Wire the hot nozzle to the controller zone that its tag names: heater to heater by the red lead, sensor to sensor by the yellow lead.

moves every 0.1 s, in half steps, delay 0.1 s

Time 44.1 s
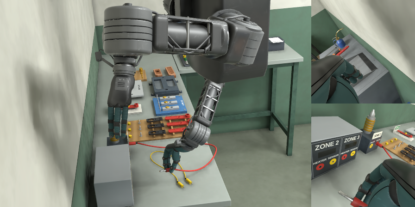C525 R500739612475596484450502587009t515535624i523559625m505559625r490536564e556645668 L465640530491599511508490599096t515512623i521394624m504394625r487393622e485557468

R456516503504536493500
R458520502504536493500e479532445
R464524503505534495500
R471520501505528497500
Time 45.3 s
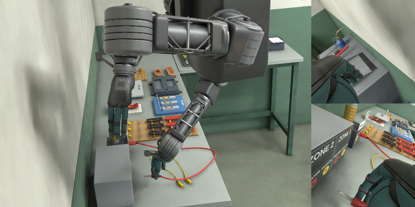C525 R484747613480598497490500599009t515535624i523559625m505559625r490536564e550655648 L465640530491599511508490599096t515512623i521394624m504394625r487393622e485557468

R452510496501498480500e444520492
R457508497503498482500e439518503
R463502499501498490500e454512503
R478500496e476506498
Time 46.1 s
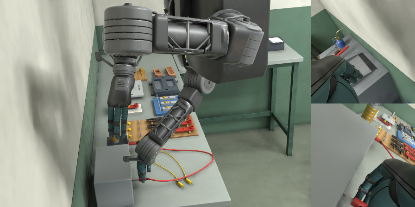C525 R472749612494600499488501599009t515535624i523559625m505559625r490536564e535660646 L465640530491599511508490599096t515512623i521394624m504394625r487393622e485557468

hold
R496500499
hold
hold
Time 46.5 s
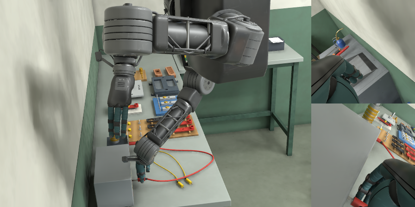C525 R471749612494600499488501599009t515535624i523559625m505559625r490536564e535660645 L465640530491599511508490599096t515512623i521394624m504394625r487393622e485557468

hold
R495498497508500502500
R487498495512500503500
R483498496498500501500
R481498501484500500500e493496527
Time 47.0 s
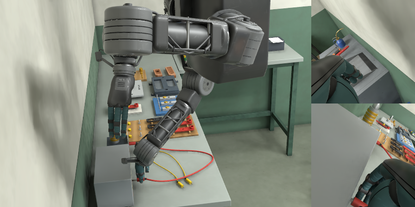C525 R470748612493600503488496599009t515535624i523559625m505559625r490536564e533661643 L465640530491599511508490599096t515512623i521394624m504394625r487393622e485557468

R481498501e483498527
R484498498500500500500e477502511
R489498495504500501500
hold
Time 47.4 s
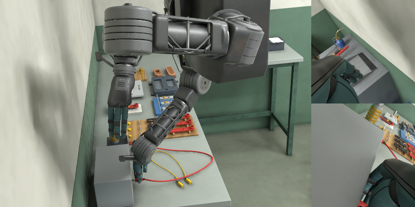C525 R468749612494600497488502599009t514535624i523559625m505559625r490536564e530660647 L465640530491599511508489599096t515512623i521394624m504394625r487393622e485557468

hold
R494498499t502512496i499494498m500494498r500499501
R500500500t501500500i500499500m500499500r500500501
R504502499499500504500t500498500i500502500m500502500r500501500
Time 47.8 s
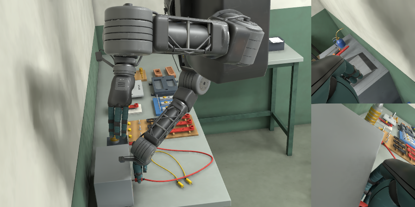C525 R468748612494600498488501599010t514535624i523560625m505559625r490535564e530660647 L465640530491599511508490599096t515512623i521394624m504394625r487393622e485557468

R506502500499502506500t500496500i500504500m500504500r500501499
R513504499500502508500t500496500i500505500m500505500
R516504500500502508500i500503500m500503500
Rt500498500r500501501
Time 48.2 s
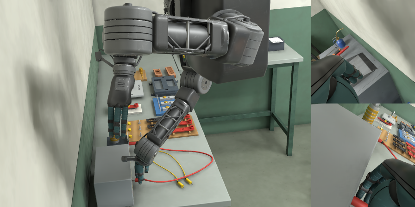C525 R469749612489599498489501599019t514530624i523564625m505564626r490536564e532660647 L465640530491599511508490599096t515512623i521394624m504394625r487393622e485557468

Rr500502502
R500500500t501499500m501501500r500503502
hold
Rr500502501
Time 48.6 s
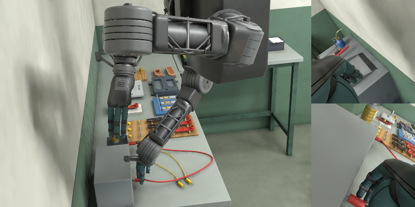C525 R470749612488599498490501599021t515529624i523565625m506565626r490539565e533660647 L465640530491599511508490599096t515512623i521394624m504394625r487393622e485557468

hold
Rt500504500i500495500m500494500
hold
Rt500504500i500495500m500494500
Rt500504500i500500499m500494499
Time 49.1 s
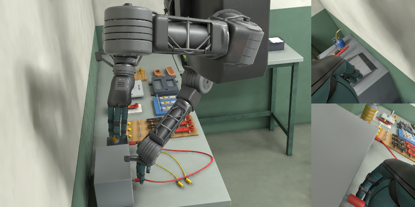C525 R470749612488599498490501599014t515532624i523562626m506560626r490540566e533660647 L465640530491599511508490599096t515512623i521394624m504394625r487393622e485557468

Rm500494499
Rt500499500i500498500m500499500
Rt501516494i499490497m499492495r500500498
Rt504532485i497481494m499484491r500500497
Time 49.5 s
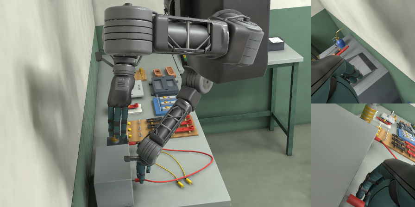C525 R470749612488599498490501599012t515533624i524562625m506558626r490540566e533660647 L465640530491599511508490599096t515512623i521394624m504394625r487393622e485557468

Rt504534483i497482492m499483490r500500497
Rt503530486i497483493m499485492r500500497
Rt504534483i497481492m497483491r500500497
Rt504538479i496479491m496481490r500500497
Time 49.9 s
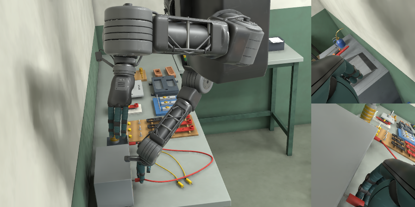C525 R471749612488599498490501599007t516536623i524559625m508556624r490540563e533660647 L465640530491599511508489599096t515512623i521394624m504394625r487393622e485557468

Rt505542475i495476489m496479488r500500497
Rr500501497
Rm497478487
R494500499500500502500t504536481i496479491m499482490r500501498
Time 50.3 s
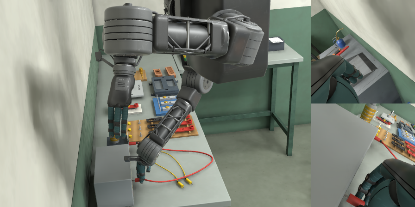C525 R471749612488599498490501599006t516536623i524559625m506556625r490540559e533660647 L465640530491599511508490599096t515512623i521394624m504394625r487393622e485557468

R490498498499500504500t505537481m499481490r500501498
R484496496499500506500t506541477i495477490m499479488
R477496494498500508500t506543475i493476489m499478487r500501499
R471494493498500508500i495475489r499501499
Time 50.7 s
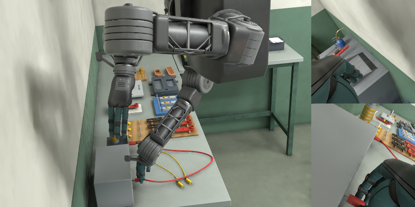C525 R470749612486599498490501600006t515536623i522559625m506556625r490542556e533660647 L465640530491599511508489599096t515512623i521394624m504394625r487393622e485557468

R468494494
R467494492499500506500m498477487
R475496494499500506500
R479496495
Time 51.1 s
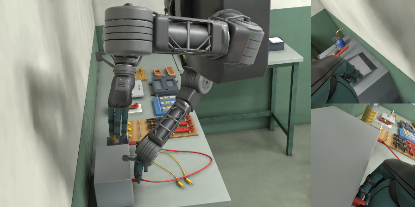C525 R468749612484599497491501600006t515537623i523560626m506556626r489543555e532660647 L465640530491599511508489599096t515512623i521394624m504394625r487393622e485557468

R477496494500498502500t507543475i496473488m498476486
R475496494
R474496496500500502500
R477496494500500502500
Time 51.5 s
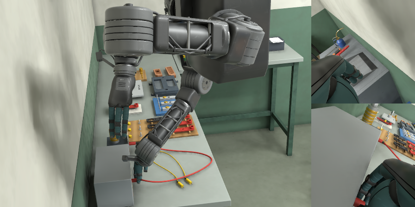C525 R467749612484599497491501600006t515536624i524559626m506556626r489543555e532660647 L465640530491599511508489599096t515512623i521394624m504394625r487393622e485557468

R484498496500498500500
R492498498500498498500
R499500498499498496500
R502502499499500496500
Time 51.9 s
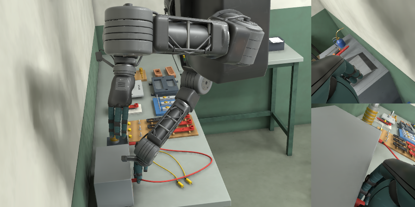C525 R467749612486599498490501600006t515536624i524559626m506556626r489543555e532660646 L465640530491599511508489599096t515512623i521394624m504394625r487393622e485557468

hold
hold
R500500498500498498500t506543475
R500500500t504533484i496481491m499484490r501499503
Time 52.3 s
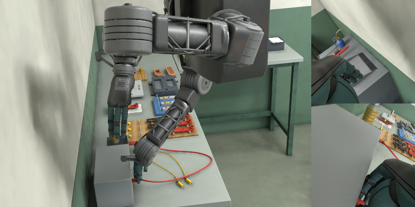C525 R468749612488599498491501600006t516536624i524559626m506556626r489543555e532660646 L465640530491599511508489599096t515512623i521394624m504394625r487393622e485557468

R500500500t501510496i498496497m500499497r501499505
R500498500500500500500t500493500i500507499m501510499r501496507
R502492500t500490501i500508500m503512500r500498507
R506482501t499489501i500508500m502511500r500499506e503496513
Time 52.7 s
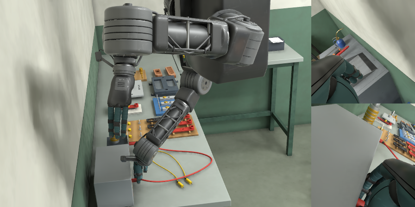C525 R468749612488599498490501600013t516534623i524563625m505561625r490540562e532660646 L465640530491599511508490599096t515512623i521394624m504394625r487393622e485557468

R516472502501500504500t500494501i500504500m501505501
R530464504499500510500i500501500m501500500
R548468504498500514500t500501500i500499500
R561476505498500516500
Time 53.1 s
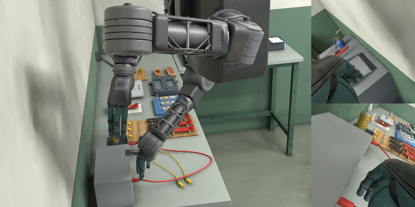C525 R472742612483599497490501600028t515525625i524568626m507568625r490540566e535659650 L465640530491599511508490599096t515512623i521394624m504394625r487393622e485557468

R557486504498500514500
R544494505499500510500
R522498502500500506500
R508500500
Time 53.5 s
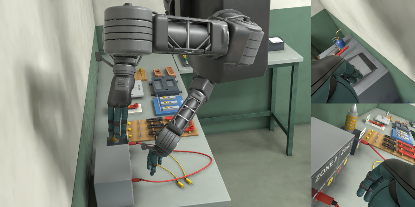C525 R482740613475597496490501600026t515526625i524568625m507567625r490540566e545655655 L465640530491599511508489599096t515512623i521394624m504394625r487393622e485557468

hold
hold
R504498501502492500500t500501500i500499500
R508494502502484500500t501509498i499495499m500496499r500501499e496494524
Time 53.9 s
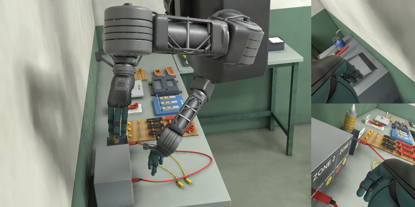C525 R483740613474597497490501599026t515526625i524568625m507567625r490540566e546654656 L465640530491599511508490599096t515512623i521394624m504394625r487393622e485557468

R514490503504474501500t500502500i500499500m500499500r500501500e494490538
R514488503504466501500t501512497i499494499m499494498r500500499
R518490503504462501500t500499500i500501500m499500500r500500501
R518490503506462501500t499497501i500500501m500500501
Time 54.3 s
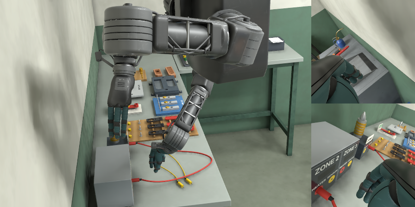C525 R486737614474596494469498595013t516535623i523563625m506563624r490540566e545652662 L465640530491599511508490599096t515512623i521394624m504394625r487393622e485557468

R517492504506462501500i501502501
R517492504506462501500
R520492503505462503500
R522494502507462504500t500499500
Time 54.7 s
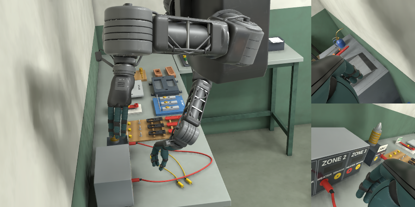C525 R490736614475596491444493583020t515530625i524565626m506565626r490541566e544648671 L465640530491599511508489599096t515512623i521394624m504394625r487393622e485557468

R522496504508462502500
R520496503508462502500e480482536
R519496505505464503500
R519498505505464503500
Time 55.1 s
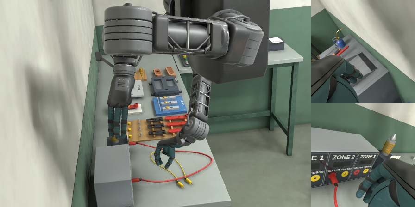C525 R494735615476596490424487563021t515529625i524565626m506565626r490541567e542644679 L465640530491599511508489599096t515512623i521394624m504394625r487393622e485557468

R522500504508462502500
R520500501508462502500
R520500503507462504500
R519500505507462504500
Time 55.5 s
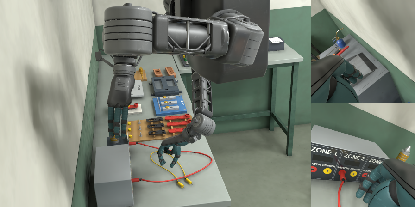C525 R499734615477596488410483539021t515529625i524565626m506565626r490541567e538640685 L465640530491599511508490599096t515512623i521394624m504394625r487393622e485557468

R522502504505462503500
R520502503505464503500
R520504503505464503500
R520504503507462504500
